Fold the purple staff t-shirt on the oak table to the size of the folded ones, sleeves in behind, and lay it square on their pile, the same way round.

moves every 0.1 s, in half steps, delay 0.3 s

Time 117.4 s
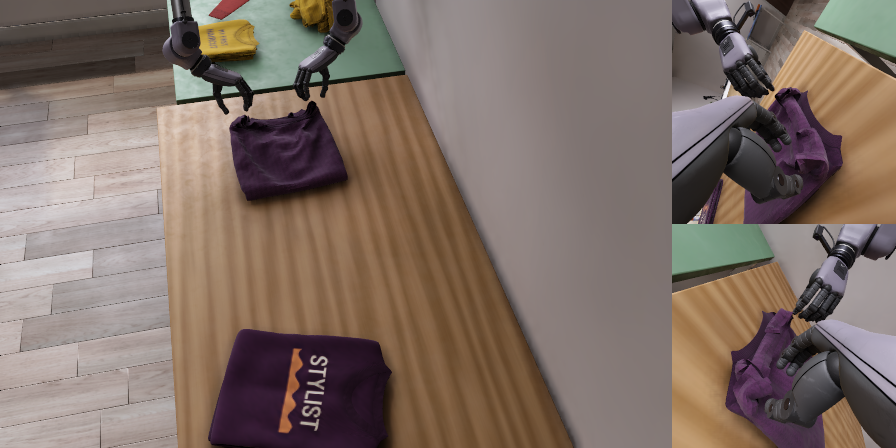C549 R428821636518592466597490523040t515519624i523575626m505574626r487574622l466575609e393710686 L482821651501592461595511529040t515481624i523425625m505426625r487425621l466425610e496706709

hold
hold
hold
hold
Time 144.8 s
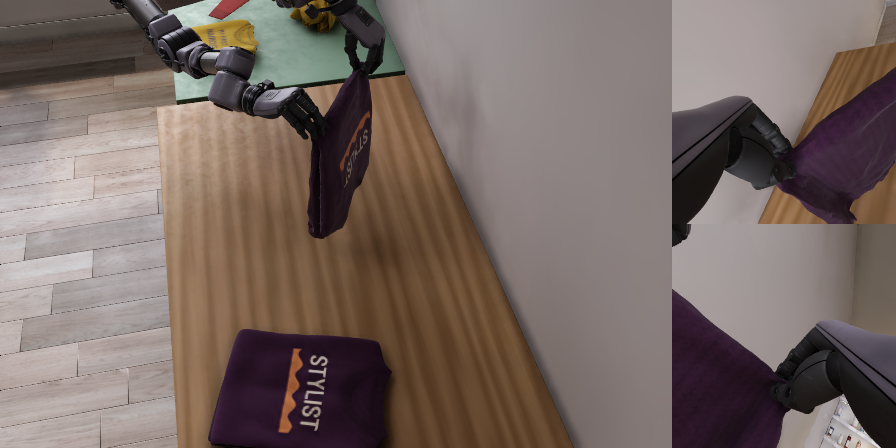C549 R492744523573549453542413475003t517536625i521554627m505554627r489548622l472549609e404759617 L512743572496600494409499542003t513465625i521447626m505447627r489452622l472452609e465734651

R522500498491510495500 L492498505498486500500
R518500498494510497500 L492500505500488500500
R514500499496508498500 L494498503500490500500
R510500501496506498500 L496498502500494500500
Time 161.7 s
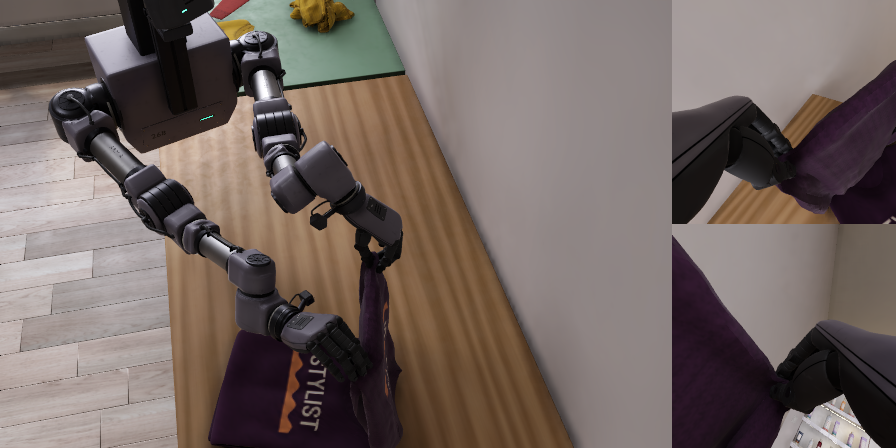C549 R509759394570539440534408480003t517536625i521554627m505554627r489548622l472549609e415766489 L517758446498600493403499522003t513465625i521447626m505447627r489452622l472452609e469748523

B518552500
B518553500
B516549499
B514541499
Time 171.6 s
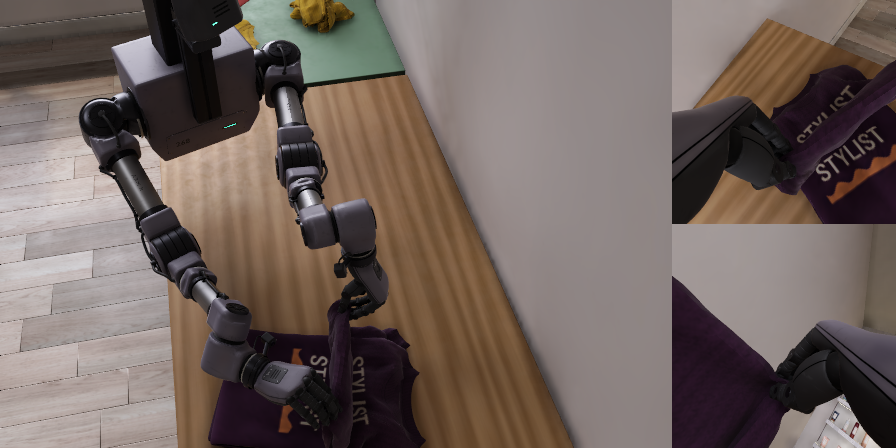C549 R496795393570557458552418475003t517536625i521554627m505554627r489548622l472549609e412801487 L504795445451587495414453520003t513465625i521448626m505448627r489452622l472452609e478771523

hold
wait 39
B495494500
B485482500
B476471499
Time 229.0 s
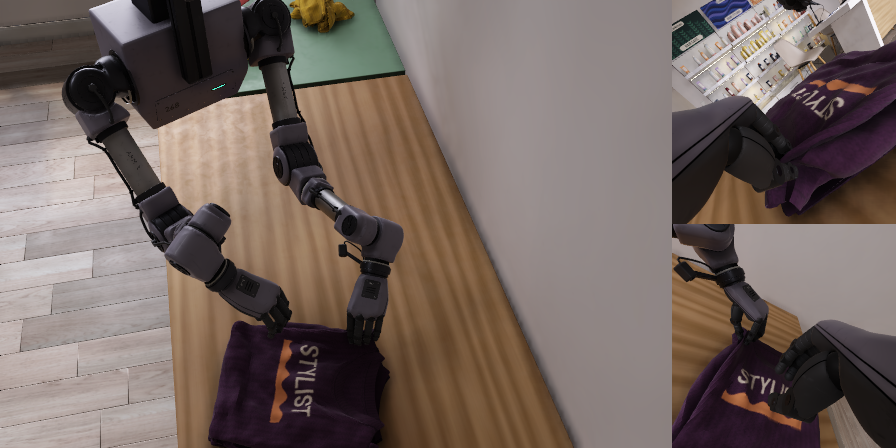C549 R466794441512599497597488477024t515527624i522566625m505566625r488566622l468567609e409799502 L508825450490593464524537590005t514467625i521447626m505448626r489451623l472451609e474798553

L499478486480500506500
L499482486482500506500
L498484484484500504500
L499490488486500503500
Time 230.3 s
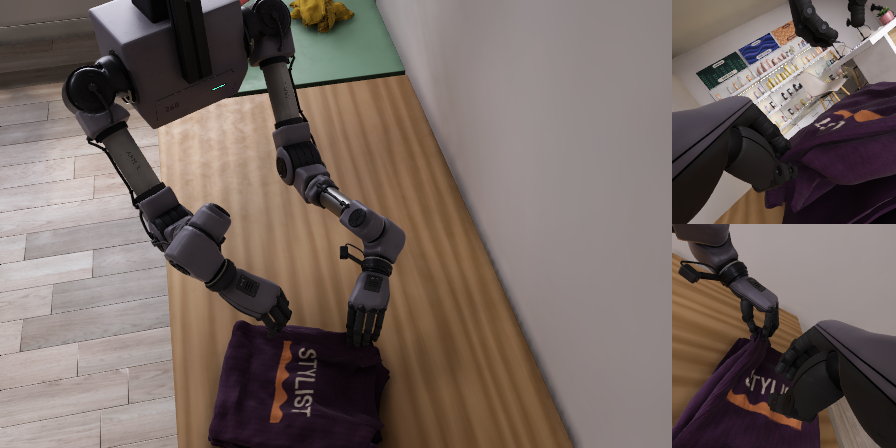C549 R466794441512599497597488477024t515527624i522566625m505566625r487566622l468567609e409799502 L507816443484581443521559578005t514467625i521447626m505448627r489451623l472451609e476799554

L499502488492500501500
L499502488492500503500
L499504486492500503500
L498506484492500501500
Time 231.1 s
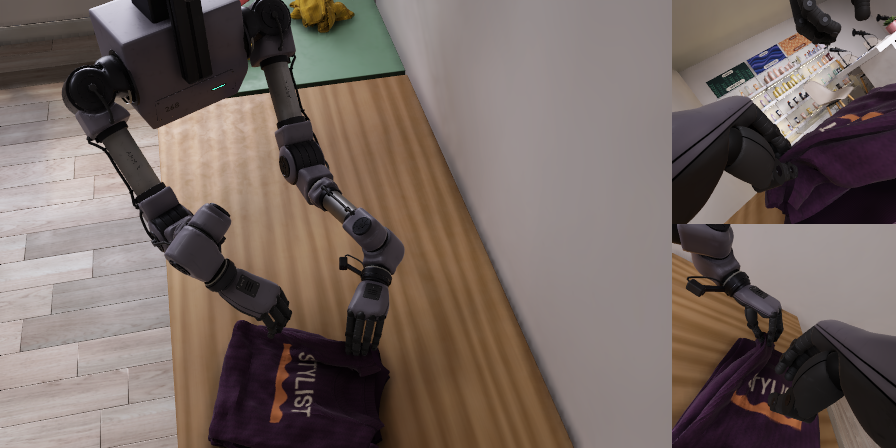C549 R465794441512599497597488477024t515527624i522566625m505566625r488566622l468567609e409799502 L506818438483574435520567572005t514467625i521447626m505448627r489451623l472451609e478797553

L498518482490500503500
L499522486492500501500
L501526492494500501500
L502528500
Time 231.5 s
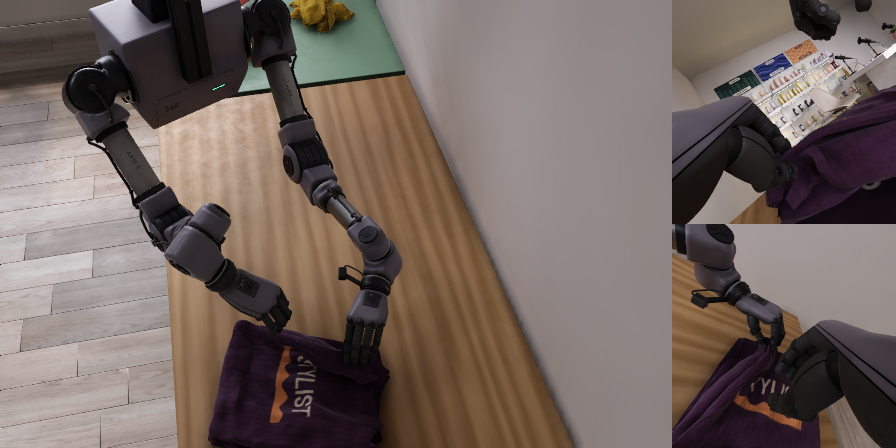C549 R466794441512599497597488477024t515527624i522566625m505566625r487566622l468567609e409799502 L506821433481568430518573566005t514467625i521447626m505448627r489451623l472451609e482794552

L501526508
L501526514
L502518520
L502510522
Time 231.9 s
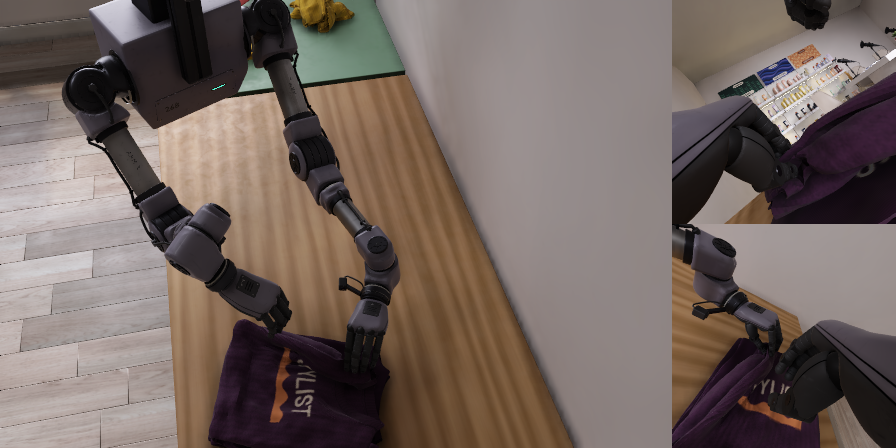C549 R466794441512599497597488477024t515527624i522566625m505566625r488566622l468567609e409799502 L506826433481567428518574565005t514467625i521447626m505448627r489451623l472451609e484792551

L502506524
L502504524
L502502520
L502502516
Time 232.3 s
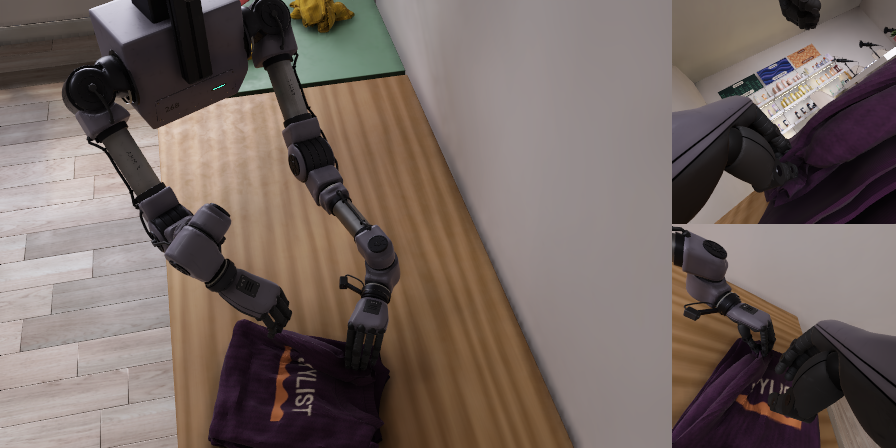C549 R466794441512599497597488477024t515527624i522566625m505566625r488566622l468567609e409799502 L507828438481567428518574565005t514467625i521447626m505448627r489451623l472451609e483797555

L501500510
hold
hold
hold
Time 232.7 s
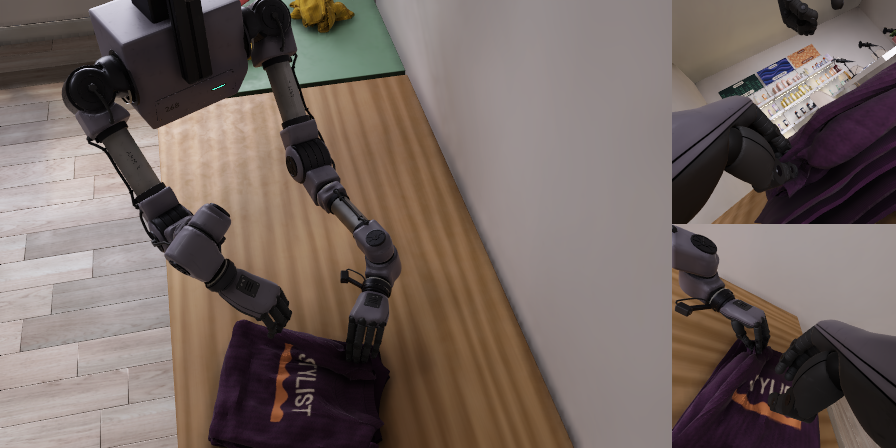C549 R466794441512599497597488477024t515527624i522566625m505566625r488566622l468567609e409799502 L507829441481567429518574565005t514467625i521447626m505448627r489451623l472451609e481800558

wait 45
L500500502
L501500506
L501500510
L501500514
L502500516502498500500
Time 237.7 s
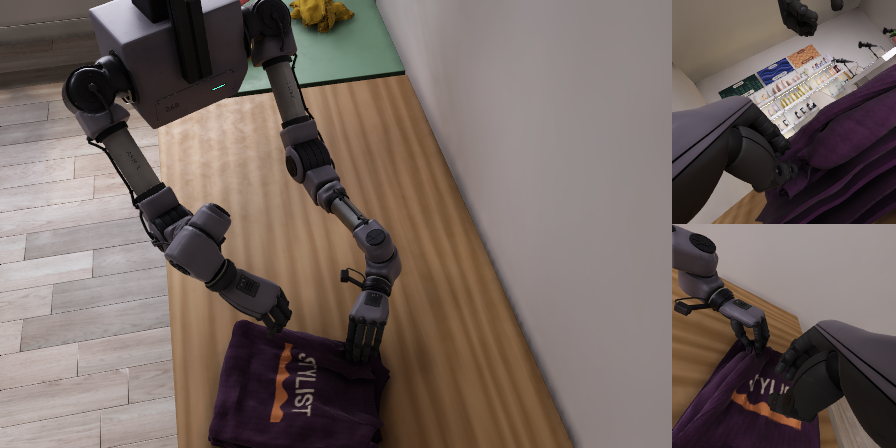C549 R466794441512599497597488477024t515527624i522566625m505566625r487566622l468567609e409799502 L507829442481567429518574565005t514467625i521447626m505448627r489451623l472451609e481801559

L502498518
L502496518502500500500
L502500518
L502498516502500500500
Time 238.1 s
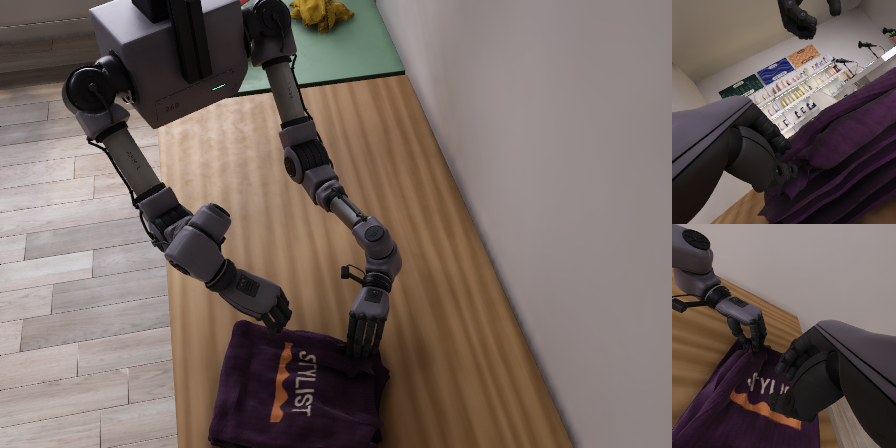C549 R466794441512599497597488477024t515527624i522566625m505566625r487566622l468567609e409799502 L507828444481568429518574565005t514467625i521447626m505448627r489451623l472451609e479804561

L502498516504500500500
L501498512
L503500510502500500500
L501500508502500500500
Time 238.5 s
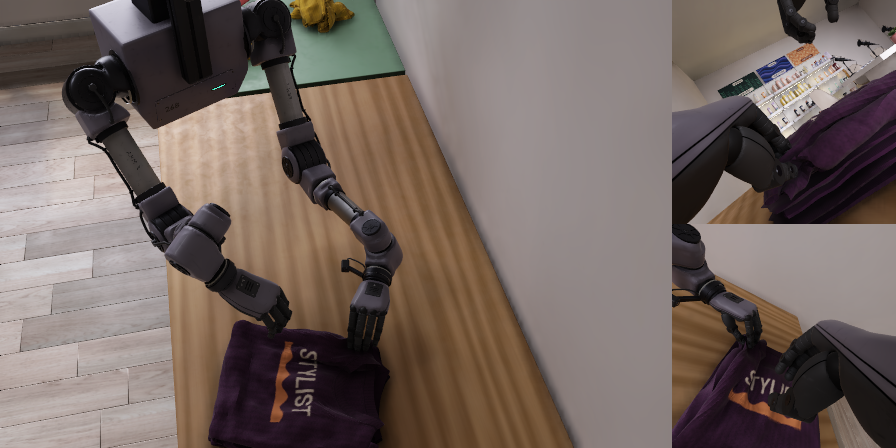C549 R466794441512599497597488477024t515527624i522566625m505566625r487566622l468567609e409799502 L508828448481569430518572567005t514467625i521447626m505448627r489451623l472451609e478807564

L501500508
L500500504
hold
hold
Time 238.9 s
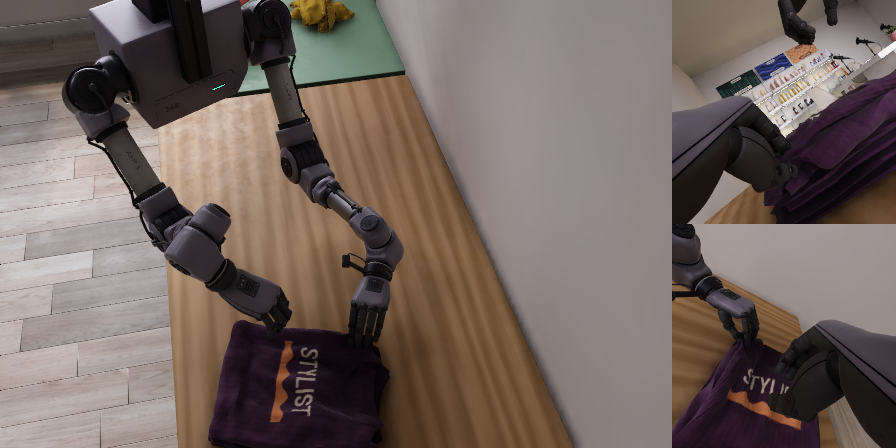C549 R466794441512599497597488477024t515527624i522566625m505566625r488566622l468567609e409799502 L508828451481570431518571568005t514467625i521447626m505448627r489451623l472451609e477808565

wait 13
Lt503475491r500502499
Lt502482494i499509496m500504497r500498499l499496501
Lt501495498i500497499m500493499r499487501l497484502
Lt501505500i501488500m500491498r499486499l497485500
Lt500507500i501487500m500488499
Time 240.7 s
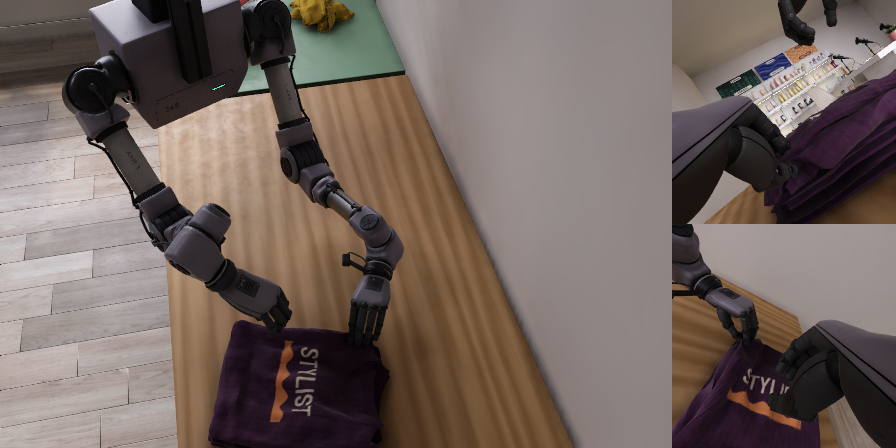C549 R466794441512599497597488477024t515527624i522566625m505566625r488566622l468567609e409799502 L508828451481570431518571568005t514466625i521446626m505447627r489449623l471449610e477808565

Lt500508500i501489498m500490499r499493499l499495499
Lt500504500i500496499m500495500l499495499
Lt500501500i500500499
hold
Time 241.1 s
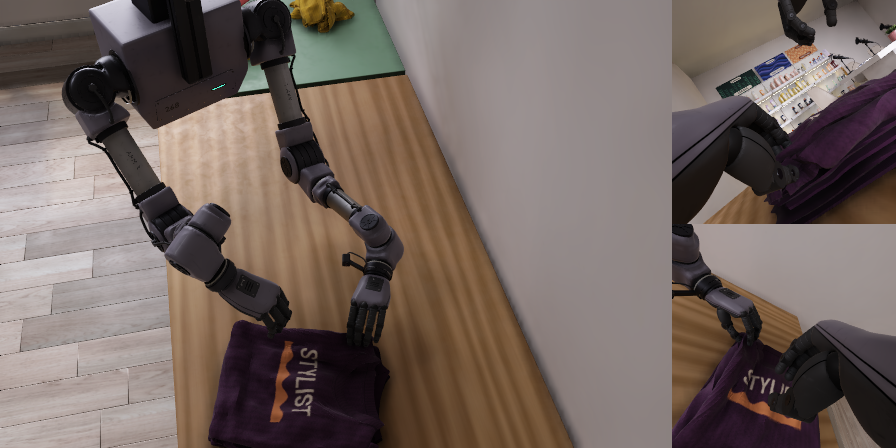C549 R466794441512599497597488477024t515527624i522566625m505566625r488566622l468567609e409799502 L508828451481570431518571568023t515472624i522433626m505435625r488436622l468436610e477808565

L500496504502500500500i500501500
L501492508
L503488512504500500500
L503486514504500498500
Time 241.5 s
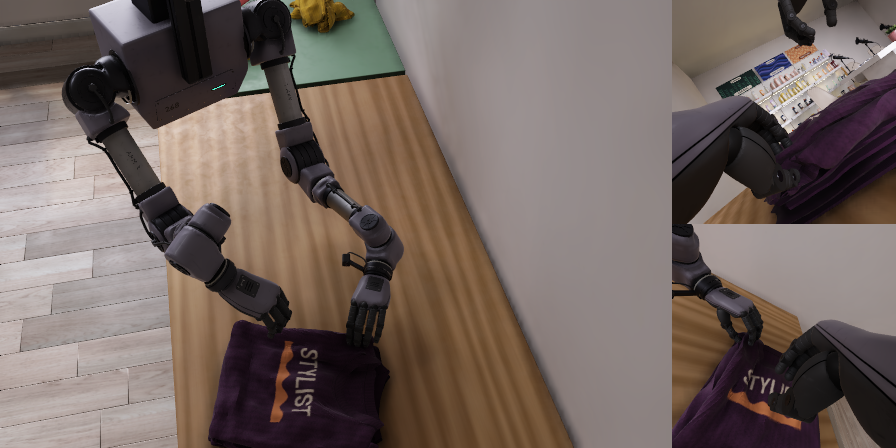C549 R466794441512599497597488477024t515527624i522566625m505566625r488566622l468567609e409799502 L508827451482571432518571568025t515473624i522433625m505433625r487433622l468432609e477808565

L504480516506500497500
L504478518508500499500
L506474520510500499500
L506470521512500497500
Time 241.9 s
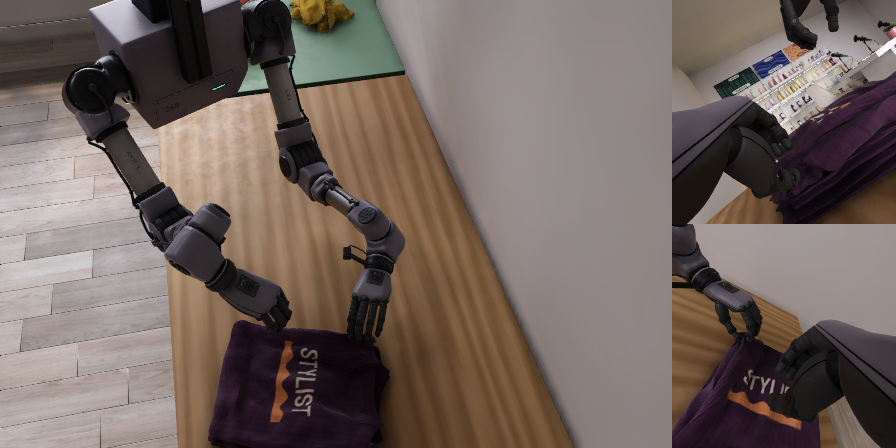C549 R466794441512599497597488477024t515527624i522566625m505566625r487566622l468567609e409799502 L509824454482573434519568571025t515473624i522433625m505433625r487433622l468432609e476809567

L506466523516502494500
L509464525520502494500
L513458527523500494500
L513458525525500493500
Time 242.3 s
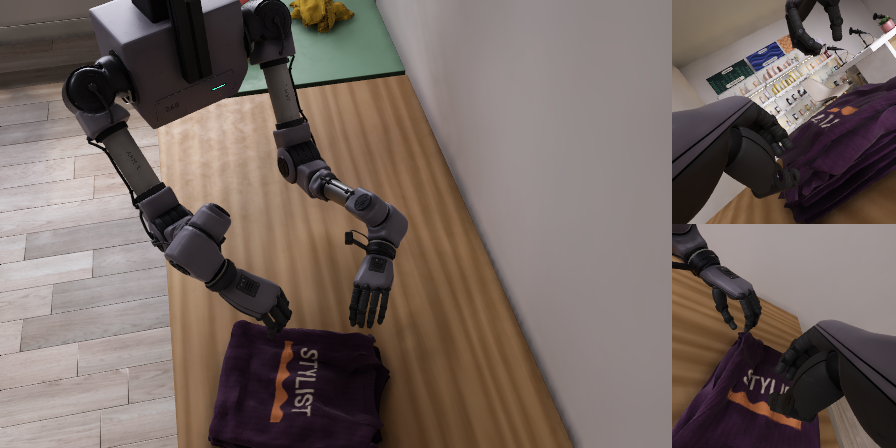C549 R465794441512599497597488477024t515527624i522566625m505566625r487566622l468567609e409799502 L510818459484579441521561576025t515473624i522433625m505433625r487433622l468432609e475809567

L512458523527500493500
L514458521527502493500
L514458517527500493500
L513460513525500493500
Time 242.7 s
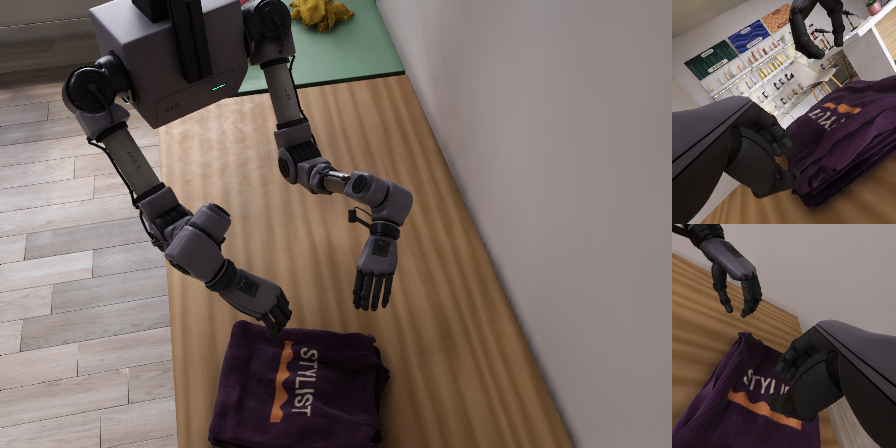C549 R465794441512599497597488477024t515527624i522566625m505566625r487566622l468567609e409799502 L513810465488589457523545586025t515473624i522433625m505433625r487433622l468432609e477806562

L511464511523500494500
L511466509523500494500
L509468507520500494500
L509472505518500494500
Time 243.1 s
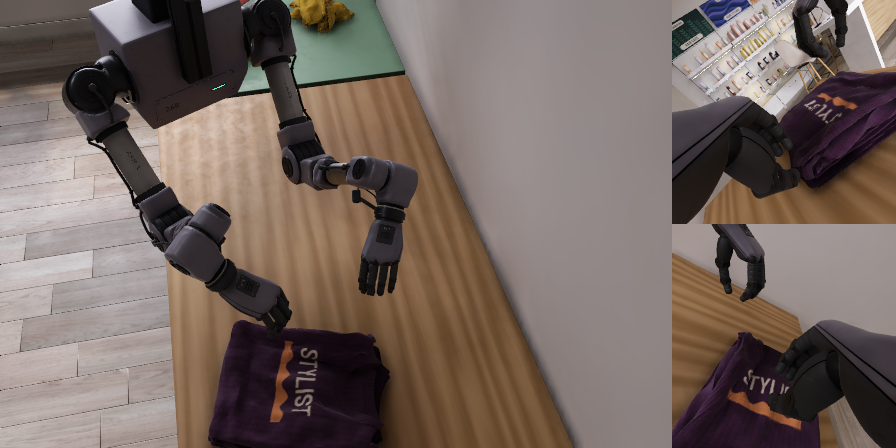C549 R466794441512599497597488477024t515527624i522566625m505566625r487566622l468567609e409799502 L516802469493596474525527593025t515473624i522433625m505433625r487433622l468432609e480798555

L508476503518500494500
L506480501514502497500
L504488502
L502496502502500500500
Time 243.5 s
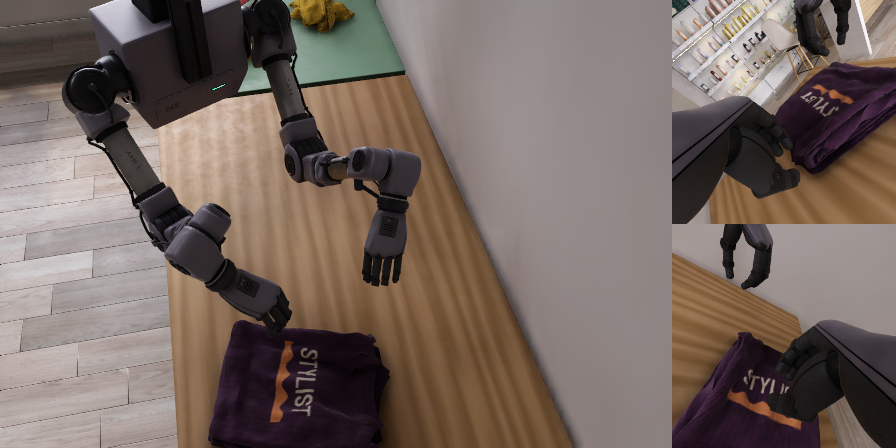C549 R466794441512599497597488477024t515527624i522566625m505566625r488566622l468567609e409799502 L519796471497599488526512596025t515473624i522433625m505433625r487433622l468432609e482791550

hold
hold
hold
Lt515494500i501488502m500495502r500499500
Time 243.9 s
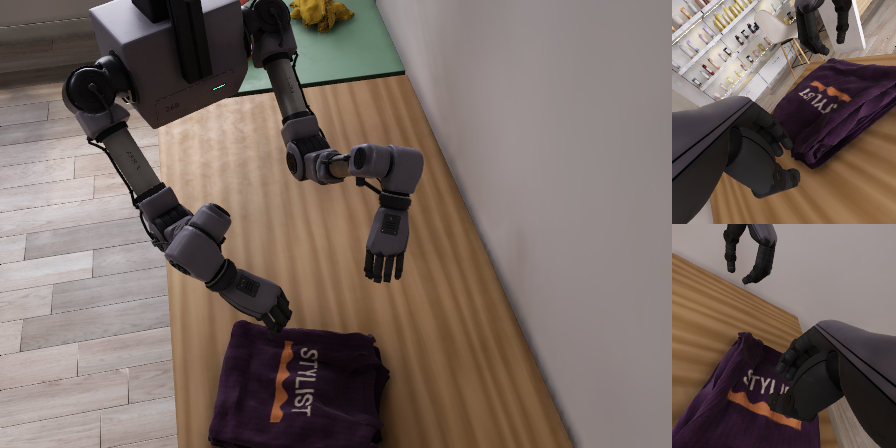C549 R465794441512599497597488477024t515527624i522566625m505566625r488566622l468567609e409799502 L519794472498600492527509596025t515473624i522433625m505433625r487433622l468432609e483789548

Lt539477492i503464498m500478505r499488502l499496501
Lt549458477i506441485m500446499r496458499l496483499
Lt535444462i506440473m500425479r495442490l493466492
Lt502443457i504465480m500440473r494438474l491458482
Lt488462471i502485488m500468478l493467482
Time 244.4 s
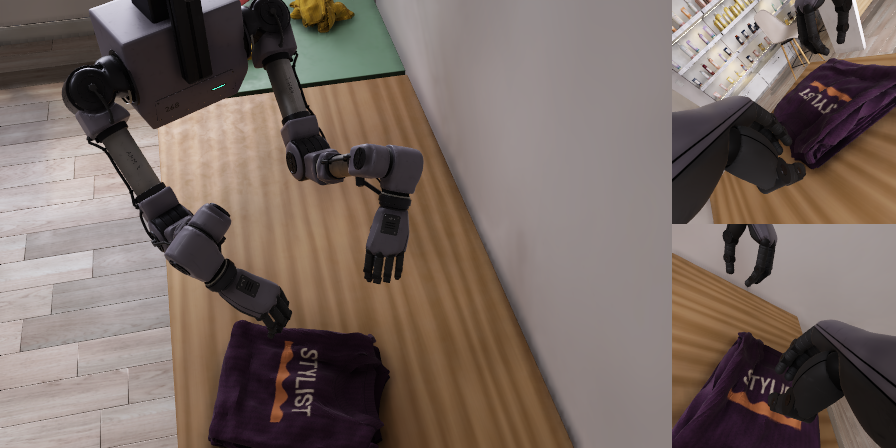C549 R466794441512599497597488477024t515527624i522566625m505566625r488566622l468567609e409799502 L519794472498600491527509596032t543461622i524409626m505419629r487426623l467430610e483789548

Lt487482487i501493493m500489489r498483485l496483488
Lt493495497i501494494l498493494
Lr500498498l499497496
L496508498500502500500
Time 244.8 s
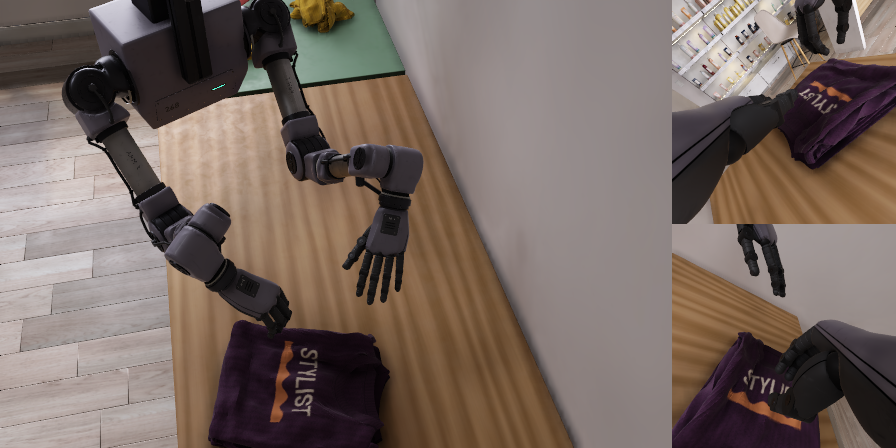C549 R466794441512599497597488477024t515527624i522566625m505566625r488566622l468567609e409799502 L519794472498600491527509596029t560399576i530362602m505349605r480358601l457384592e483789548

L490518497498504500500i500498498l499498497
L485528493496508500500
L481534494494510503500
L477542492492512503500
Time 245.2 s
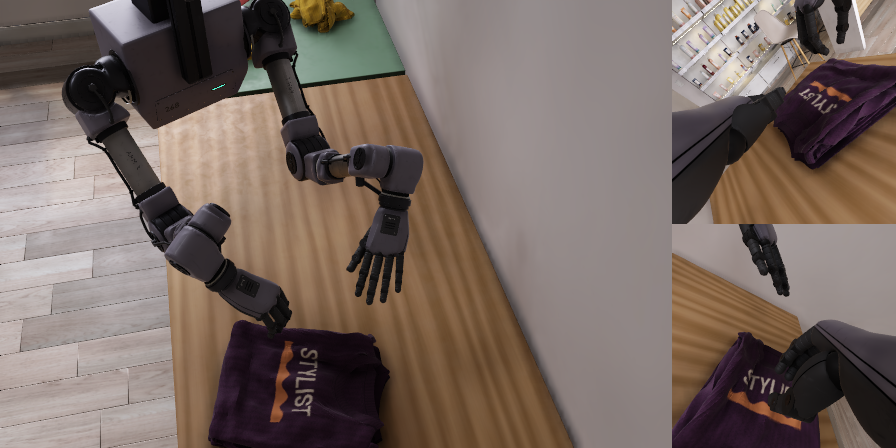C549 R466794441512599497597488477024t515527624i522566625m505566625r487566622l468567609e409799502 L519795471498600491527509596030t555396574i530356597m505347602r480355597l457382590e482790549

L475548490490512503500
L473552489490514503500
L473554489490516505500
L473556489490516505500
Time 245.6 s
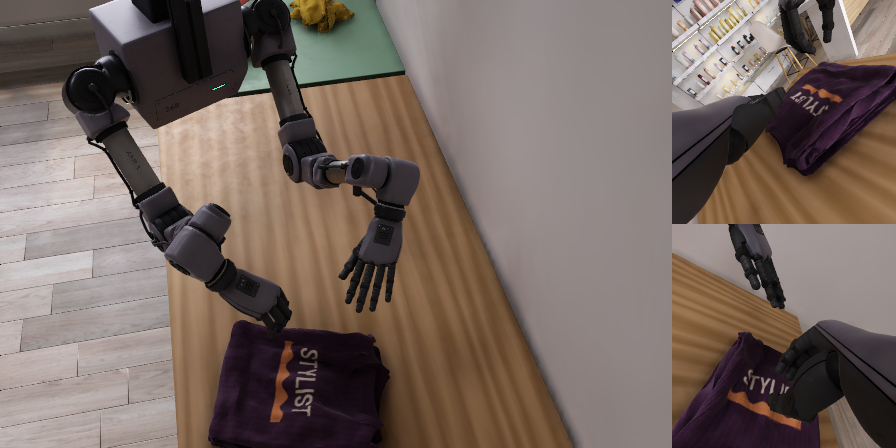C549 R466794441512599497597488477024t515527624i522566625m505566625r487566622l468567609e409799502 L514803470495599487535514593030t555396574i530356596m505347602r480355598l456381589e479794551

L473558489490516505500
L471556489492516505500
L473550491492514505500
L477544490492512505500
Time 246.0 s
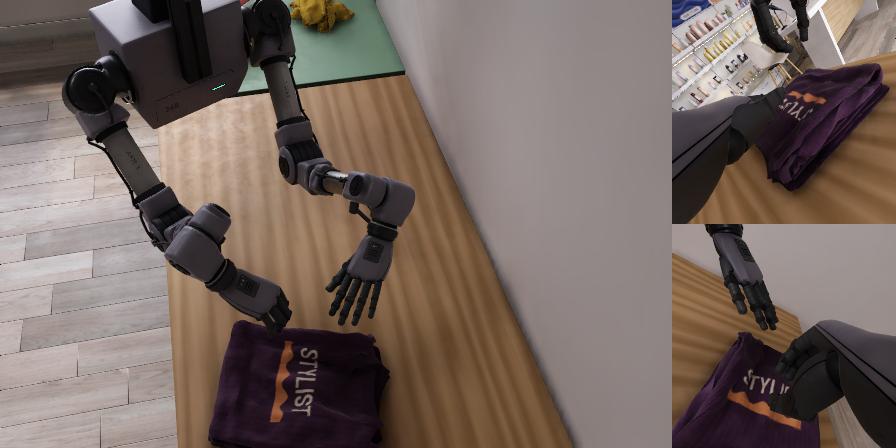C549 R466794441512599497597488477024t515527624i522566625m505566625r488566622l468567609e409799502 L508815467490598480545522587030t555396574i530356596m505347602r480355598l456381589e477798554

L481538492492510505500
L487528495494508503500
L492520497496506500500
L494512497
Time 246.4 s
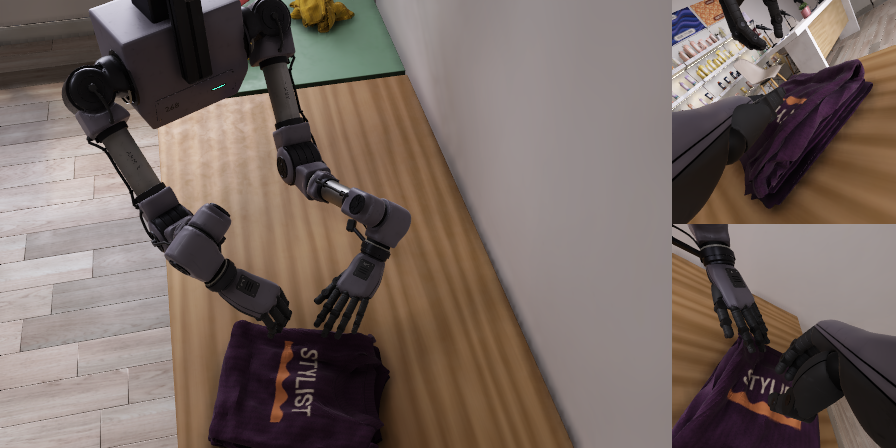C549 R465794441512599497597488477024t515527624i522566625m505566625r488566622l468567609e409799502 L502825464484596477552528580030t555396574i530356596m505347602r480355598l456381589e476800556

hold
hold
hold
L500502500
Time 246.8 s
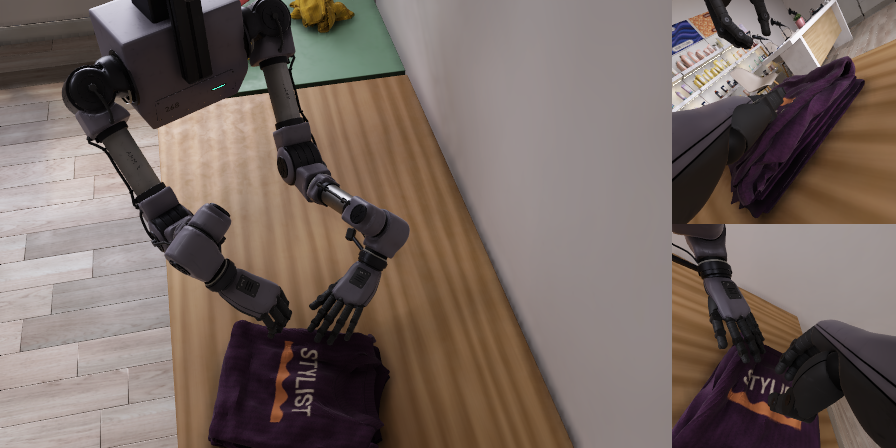C549 R466794441512599497597488477024t515527624i522566625m505566625r488566622l468567609e409799502 L500829464483595475555530578030t555396574i530356596m505347602r480355598l456381589e476800556

L500506500
L500510500
L500512502
L500512502
L500512500
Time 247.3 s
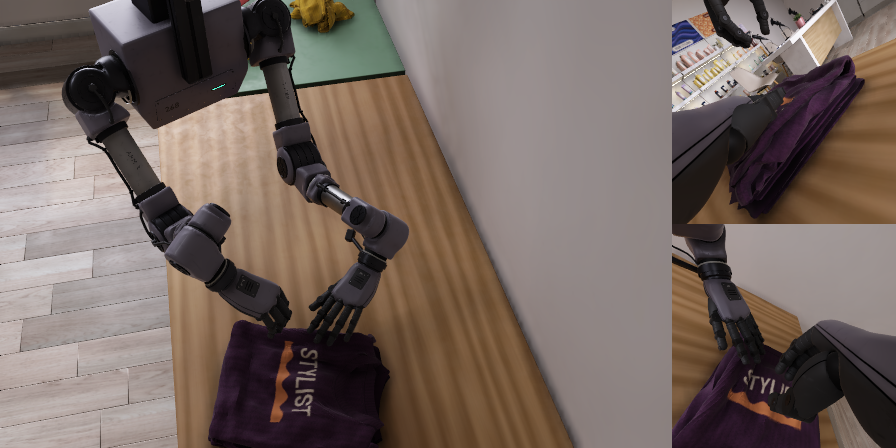C549 R466794441512599497597488477024t515527624i522566625m505566625r488566622l468567609e409799502 L500830464483595475555530578030t555396574i530356596m505347602r480355598l456381589e476801556

L500512500500500502500
L500512500
L500512500
L500512500
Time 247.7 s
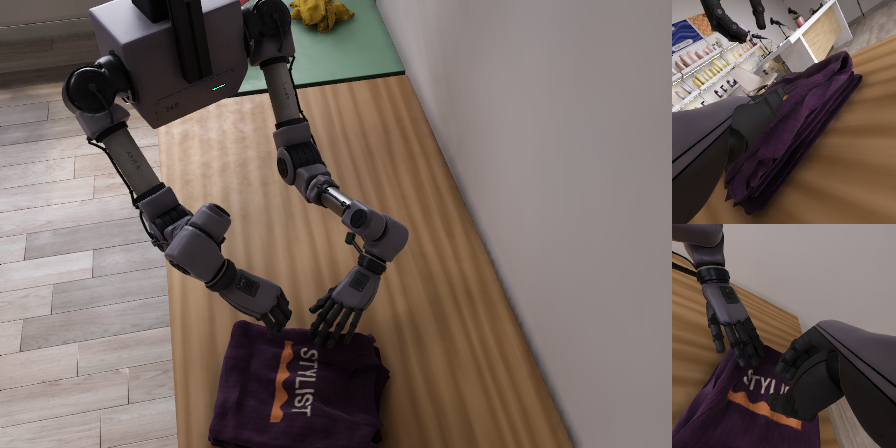C549 R465794441512599497597488477024t515527624i522566625m505566625r488566622l468567609e409799502 L500833464482595475555531578030t555396574i530356596m505347602r480355598l456381589e476801557

L500510500
L500510500
L500512500
L500512500
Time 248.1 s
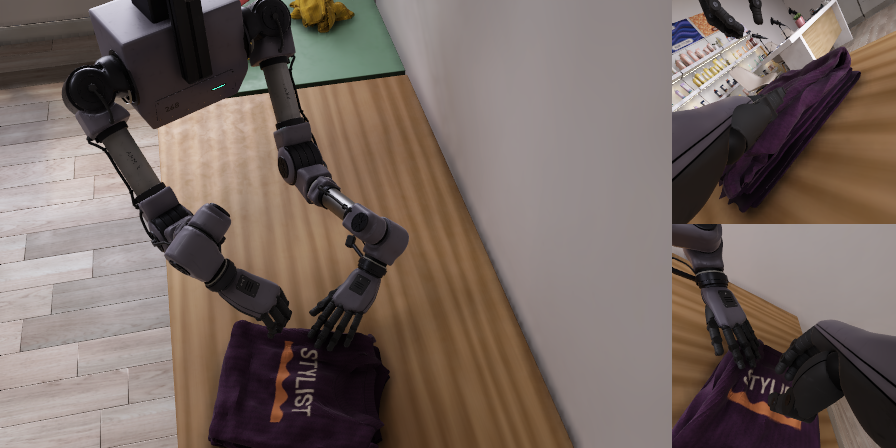C549 R465794441512599497597488477024t515527624i522566625m505566625r487566622l468567609e409799502 L500835464482595475555531578030t555396574i530356596m505347602r480355598l456381589e477801557

L500512500
L500512500
L500512500
L500512500
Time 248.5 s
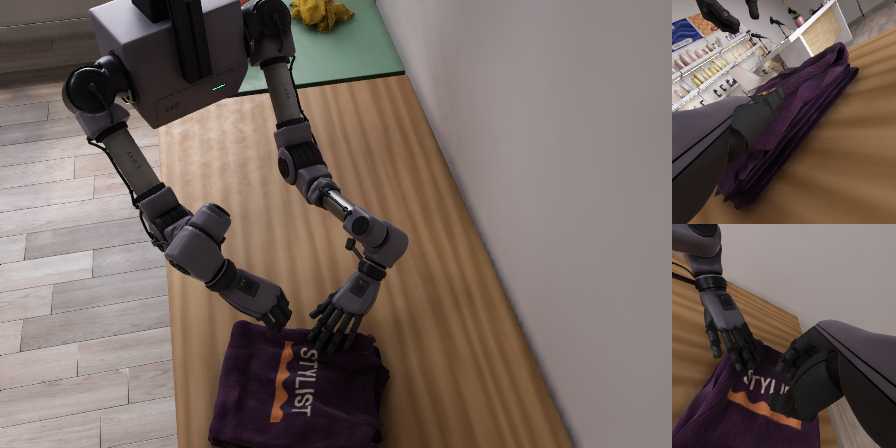C549 R466794441512599497597488477024t515527624i522566625m505566625r487566622l468567609e409799502 L500838464482595475555531578030t555396574i530356596m505347602r480355598l456381589e477801557

L500510502
L500510502
L500512500
L500512500
